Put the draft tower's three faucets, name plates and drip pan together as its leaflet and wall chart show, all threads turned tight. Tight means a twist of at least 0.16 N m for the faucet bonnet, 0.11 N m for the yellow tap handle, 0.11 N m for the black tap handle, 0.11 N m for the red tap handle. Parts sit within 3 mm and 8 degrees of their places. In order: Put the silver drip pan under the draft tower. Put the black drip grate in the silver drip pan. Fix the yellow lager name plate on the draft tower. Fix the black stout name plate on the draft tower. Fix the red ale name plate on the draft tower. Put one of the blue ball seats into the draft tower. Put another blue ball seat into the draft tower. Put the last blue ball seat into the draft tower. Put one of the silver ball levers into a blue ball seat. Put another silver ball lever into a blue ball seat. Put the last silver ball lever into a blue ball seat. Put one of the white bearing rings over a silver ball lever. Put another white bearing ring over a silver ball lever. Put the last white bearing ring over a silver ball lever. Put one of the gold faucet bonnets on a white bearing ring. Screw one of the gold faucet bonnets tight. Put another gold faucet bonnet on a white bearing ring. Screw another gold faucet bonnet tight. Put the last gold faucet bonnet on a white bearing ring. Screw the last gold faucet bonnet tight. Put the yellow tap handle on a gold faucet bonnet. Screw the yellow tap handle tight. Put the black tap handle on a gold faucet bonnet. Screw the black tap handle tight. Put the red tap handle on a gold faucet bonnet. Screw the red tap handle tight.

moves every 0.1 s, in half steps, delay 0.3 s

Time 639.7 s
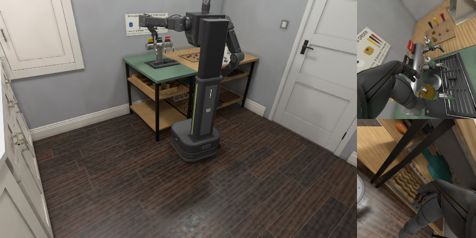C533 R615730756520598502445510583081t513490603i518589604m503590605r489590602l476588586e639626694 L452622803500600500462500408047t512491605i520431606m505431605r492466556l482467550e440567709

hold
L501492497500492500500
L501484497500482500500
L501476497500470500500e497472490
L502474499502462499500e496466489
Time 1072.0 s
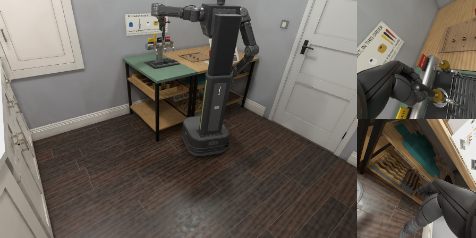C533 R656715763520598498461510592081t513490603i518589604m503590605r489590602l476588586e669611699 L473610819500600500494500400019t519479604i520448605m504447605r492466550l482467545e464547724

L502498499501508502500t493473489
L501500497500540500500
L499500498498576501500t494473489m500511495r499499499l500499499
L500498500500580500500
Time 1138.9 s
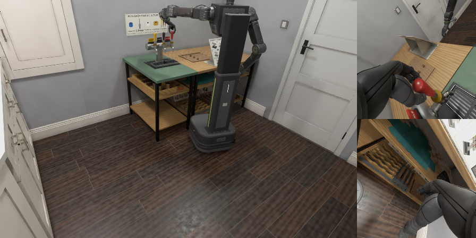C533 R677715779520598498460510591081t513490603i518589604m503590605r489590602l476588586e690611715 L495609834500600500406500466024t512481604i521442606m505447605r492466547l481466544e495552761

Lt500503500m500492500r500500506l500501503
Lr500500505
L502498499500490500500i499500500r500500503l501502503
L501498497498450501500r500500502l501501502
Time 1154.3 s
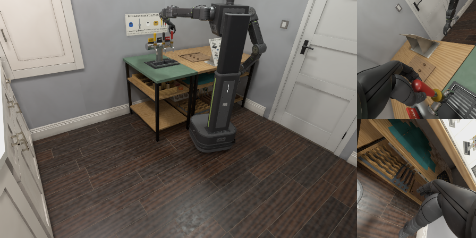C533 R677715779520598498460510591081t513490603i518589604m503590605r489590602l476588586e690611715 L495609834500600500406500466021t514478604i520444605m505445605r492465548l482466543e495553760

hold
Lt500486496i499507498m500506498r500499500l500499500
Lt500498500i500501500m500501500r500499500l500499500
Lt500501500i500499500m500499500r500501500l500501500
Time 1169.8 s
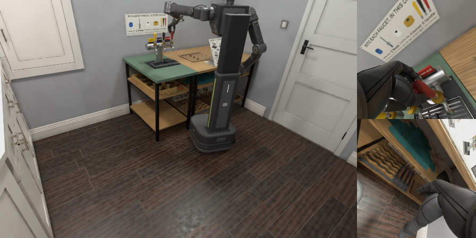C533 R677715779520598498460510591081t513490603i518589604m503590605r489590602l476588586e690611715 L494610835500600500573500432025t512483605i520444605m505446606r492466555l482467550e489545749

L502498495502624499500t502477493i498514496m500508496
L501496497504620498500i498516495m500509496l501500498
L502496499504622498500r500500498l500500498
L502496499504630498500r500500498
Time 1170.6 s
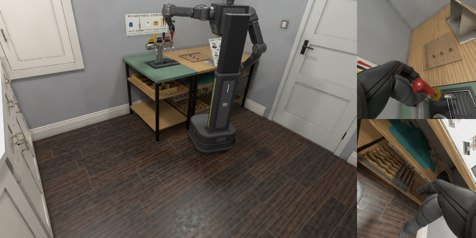C533 R677715779520598498460510591081t513490603i518589604m503590605r489590602l476588586e690611715 L494610834498600498447497415020t512479604i521444606m505449604r492466551l482467546e487549743

hold
Lr500499498l500499499
hold
L503496496
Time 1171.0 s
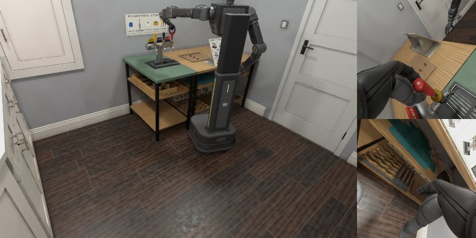C533 R677715779520598498460510591081t513490603i518589604m503590605r489590602l476588586e690611715 L495610834500600500406500466020t513479605i521444606m505449604r492466549l482466544e495554760

hold
Lr499499499l500499499
hold
hold
L503496496
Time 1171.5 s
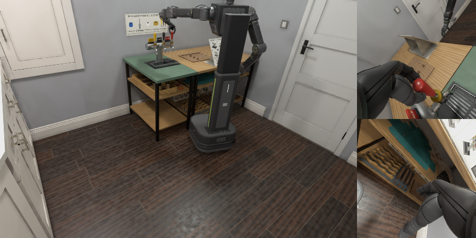C533 R677715779520598498460510591081t513490603i518589604m503590605r489590602l476588586e690611715 L495610834500600500406500467020t513479605i521444606m505449604r491465547l482465543e495554760

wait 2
L503494496t502486496i498509497m500504498
Lt500498500i500502500m500501500
Lt500501500i500499500m500499500
L503496496t500501500i500499500m500499500
Lt500501500i500498500m500498500
Lt500502500i500497500m500497500
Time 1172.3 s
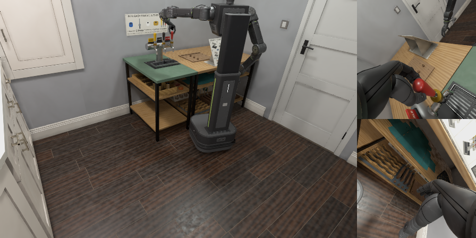C533 R677715779520598498460510591081t513490603i518589604m503590605r489590602l476588586e690611715 L495610834500600500406500467022t513480605i521443606m505448605r491465547l481464542e495554760

Lt500506500i500493500m500490500r500500501l500501502
Lm500489500r500501503l500501503
Lt500503499i499496499m500493500r500501506l501502505
Ll501501503
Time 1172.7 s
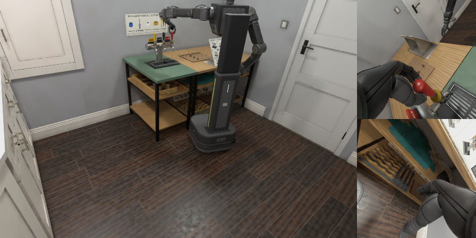C533 R677715779520598498460510591081t513490603i518589604m503590605r489590602l476588586e690611715 L495609834500600500406500467027t512482605i521441606m505445605r491465547l481464542e495554760

Lt500499500i499500500l501502503
Lr500500502l500501502
L502498499501484502500l500501502
L502498499501440502500r500500502
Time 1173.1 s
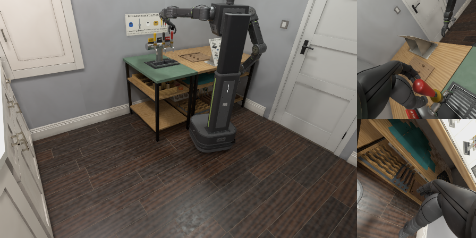C533 R677715779520598498460510591081t513490603i518589604m503590605r489590602l476588586e690611715 L495610834500600499406500467038t512486604i520435605m505436605r491466553l482467547e495554760

L501498497501398502500e454478407
L500496496501370502500
L502494495504364498500
L505496497505370497500
L507496501505382497500e491460460
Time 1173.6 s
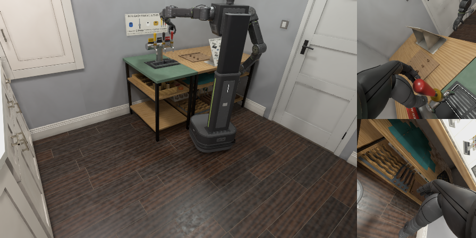C533 R677715779520598498460510591081t513490603i518589604m503590605r489590602l476588586e690611715 L494610834498600499418498442037t512486605i520436606m505436605r491466555l482468549e491552753

L508494503506414499500l500499501
hold
L504496500504482500500
Ll501500500
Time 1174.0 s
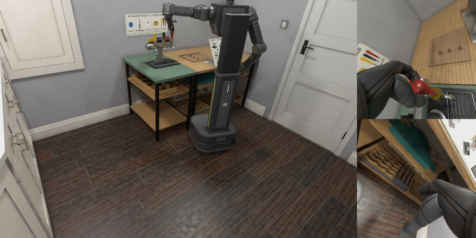C533 R677715779520598498460510591081t513490603i518589604m503590605r489590602l476588586e690611715 L494610833499600497481497402037t512486605i520436606m505436605r491466555l482468549e487546740

hold
hold
L502498495t500495500i500506500m500504500
L502498490m500505500
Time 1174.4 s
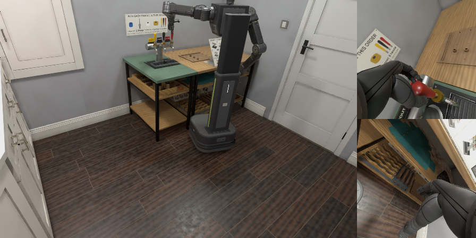C533 R677715779520598498460510591081t513490603i518589604m503590605r489590602l476588586e690611715 L495609834500600500502500400037t512486605i520436606m505436605r491466555l482467550e486544739

Lt500495500i500506500
Lt500495500i500506500m500505500
Lt500495500i500506500m500505500
Lt500500499i500501499m500505500
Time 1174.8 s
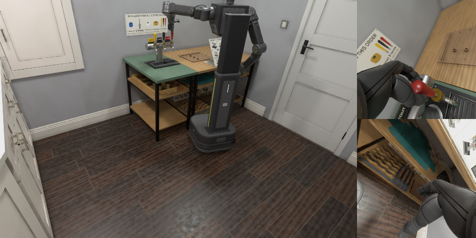C533 R677715779520598498460510591081t513490603i518589604m503590605r490590602l476588586e690611715 L494610833500600500502500400028t512481605i520441606m505440605r491466555l482467550e486544738

Lt500501499m500505500
Lt501492498i499507498m500502499
Lt502480496i499511498m499505498r500500498l500500498
L503498496500506500500t502476493i498513497m499507496
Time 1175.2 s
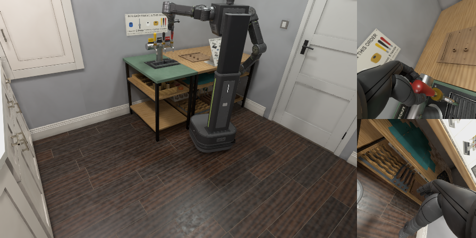C533 R677715779520598498460510591081t513490603i518589604m503590605r489590602l476588586e690611715 L494609833500600500502500400025t512481605i520443606m505445605r491466555l482467550e486544738

L503498496498536501500r500500498l501500498
L501500497498572501500i498514496m500508496r500500498l501500498
L502498499500578500500m500509497r500500498
L502498499502556499500t503477492i498516495m500510496r500500498l500500498
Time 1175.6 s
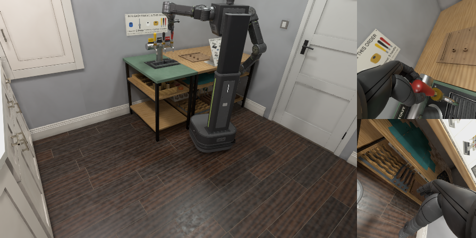C533 R677715779520598498460510591081t513490603i518589604m503590605r489590602l476588586e690611715 L495610832500600500496500400021t512478604i520444606m505445605r491466553l482467548e486545738

Lt503474490i497517494m500511495r500500498l500500498
Lt503472490i497518494m500512495r500500498
Lr500500498l500500498
Lr500499498
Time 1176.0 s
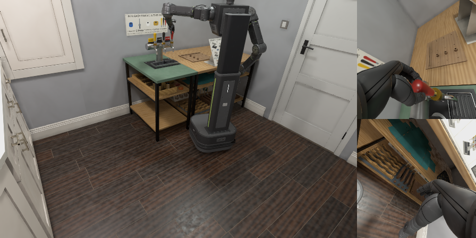C533 R677715779520598498460510591081t513490603i518589604m503590605r489590602l476588586e690611715 L494610833499600500463499407021t512478604i521444606m505445605r492466551l482467546e487547740

L504498498500508500500t504472489l500499498
L503500496498546501500
L503498496500582500500
L504498498501578497500r500499499l500499499
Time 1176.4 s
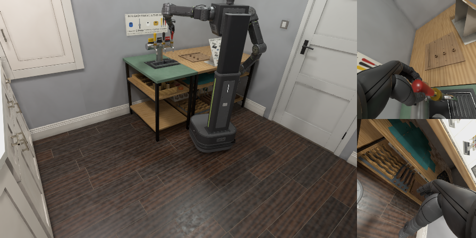C533 R677715779520598498460510591081t513490603i518589604m503590605r489590602l476588586e690611715 L494610833499600500461500408021t512478604i521444606m505445605r492466549l482467544e487547740

hold
hold
hold
hold
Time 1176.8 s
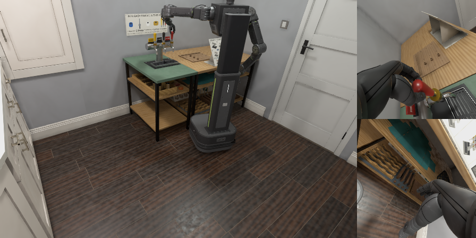C533 R677715779520598498460510591081t513490603i518589604m503590605r489590602l476588586e690611715 L495610833500600500430500429021t512478604i521444606m505445605r492465548l482466543e488551746

hold
hold
L503498496499546503500e517502541
L503498496499586503500
L504498498500582500500
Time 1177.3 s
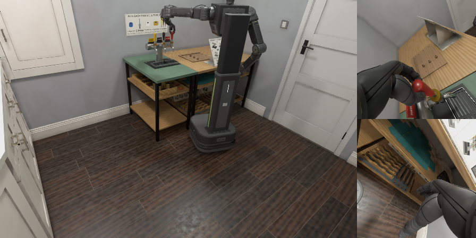C533 R677715779520598498460510591081t513490603i518589604m503590605r489590602l476588586e690611715 L495610833500600500427500431021t512478604i521444606m505445605r492464547l482465542e489551747

hold
hold
L502498495500504500500
hold
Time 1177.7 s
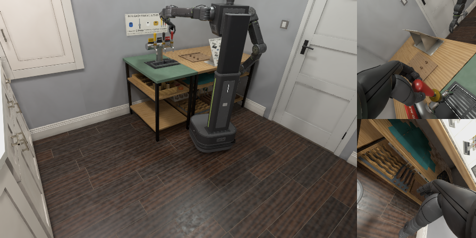C533 R677715779520598498460510591081t513490603i518589604m503590605r489590602l476588586e690611715 L495610833499600500408499460021t512478604i521444606m505445605r492464547l482465542e493553757

hold
hold
Lt503486496i498509497m500507497
Lt500499500i500500501m500501500
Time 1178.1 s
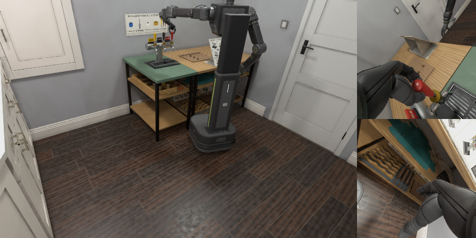C533 R677715779520598498460510591081t513490603i518589604m503590605r489590602l476588586e690611715 L495610833500600500406500467020t512478604i521444606m505445605r492464547l482465542e494553759

L503498496500500500500t500501500i500499500m500499500
Lt500501500i500499500m500498500
Lt500501499i500498499m500498499
Lt500502500i500497500m500498500
Lt501507500i500492499m500492500r500500501l500501503
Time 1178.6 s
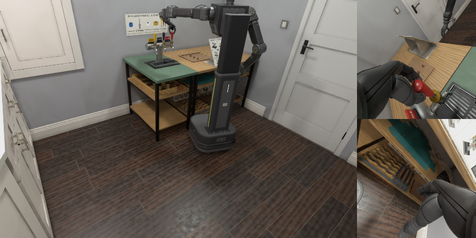C533 R677715779520598498460510591081t513490603i518589604m503590605r489590602l476588586e690611715 L495609833500600500406500467024t511480605i521443606m505443605r492464547l482465542e494553759

Lt501506500i499494499r500501505
Lt501503500m500496500l501501505
Li499500500r500501503l501501503
L502498499501476502500r500500502
L500500500501430502500r500500502l500500501e467484436
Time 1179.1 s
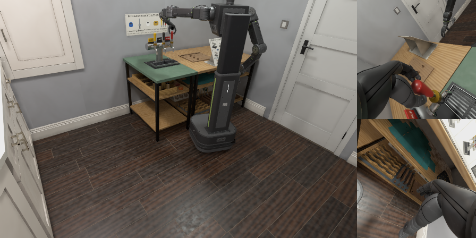C533 R677715779520598498460510591081t513490603i518589604m503590605r489590602l476588586e690611715 L495610832500600500406500467037t512485604i521436605m505436605r492465549l481466545e494553759

L500498500501390502500l500500501
L499498498500366500500r500500502l500500501
L502496499502364499500l500500501
L505496502504372498500l500500501e486454447
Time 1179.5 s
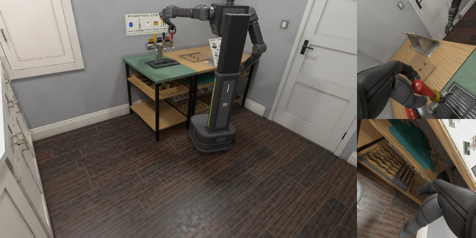C533 R677715779520598498460510591081t513490603i518589604m503590605r489590602l476588586e690611715 L494610833499600499411499454037t512486604i520436605m505436605r492466553l482467548e492552755

L508496503506380499500r500501501l500500501e491468466
L508496503506384499500e496490488
L506496503504380500500
L502494504505372502500
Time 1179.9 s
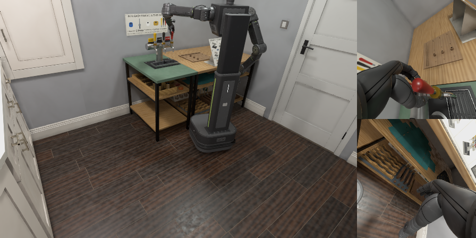C533 R677715779520598498460510591081t513490603i518589604m503590605r489590602l476588586e691611715 L494610833498600497468497405037t512486604i520436605m505436605r492466555l482467549e487546741

L500494504505366504500
L499494503505394504500e519498558
L501494502505436504500
hold
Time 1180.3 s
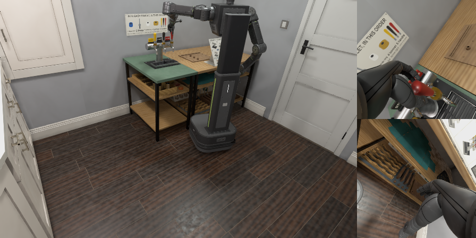C533 R677715779520598498460510591081t513490603i518589604m503590605r489590602l476588586e690611715 L495610833501600498545497411037t512486604i520436605m505436605r492467556l482467550e487545744

hold
hold
hold
hold
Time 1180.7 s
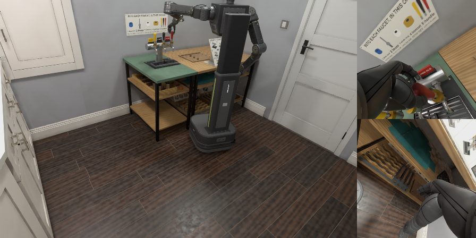C533 R677715779520598498460510591081t513490603i518589604m503590605r489590602l476588586e690611716 L494610834500600500575500433037t512486604i520436605m505436605r492467556l482467550e489545748

hold
L503500501
hold
L502500499
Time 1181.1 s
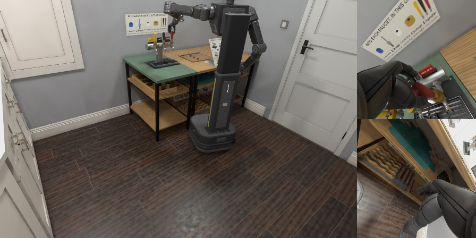C533 R677715779520598498460510591081t513490603i518589604m503590605r489590602l476588586e690611716 L494609834500600500575500434037t512486604i520436605m505436605r492467556l482467550e489545748

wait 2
L501498493t500496500i500504500m500503500
L499498489t500495500i500505500m500505500
L499498489i500505500
L501498493t500496500i500505500m500505500
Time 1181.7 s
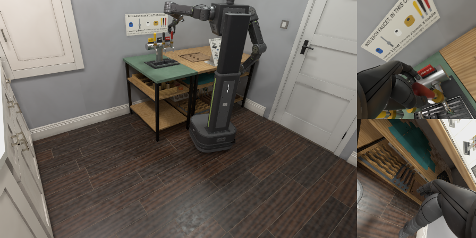C533 R677715779520598498460510591081t513490603i518589604m503590605r489590602l476588586e690611716 L494610834500600500575500434037t512486604i520436605m505436605r492467556l482467550e489545749

Lt500496500i500505500m500505500
Lt500496500i500505500
Lt500501500i500500499m500505500
Lt501493499i500503499m500502499
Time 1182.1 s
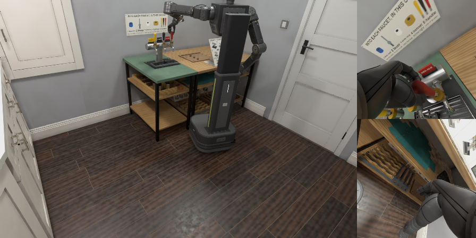C533 R677715779520598498460510591081t513490603i518589604m503590605r489590602l476588586e690611716 L494610833500600500575500434026t512481604i520442605m505442605r492467556l482467550e489545747

Lt502482495i499508498m500506497r500500498l501500499
L501498497500506500500t503473491i498512497m500509496l501500498
L502498499500534500500t502480494i498510497m500508497r500500497
L504498498500568500500t502480494i498512497m500509497l500500498
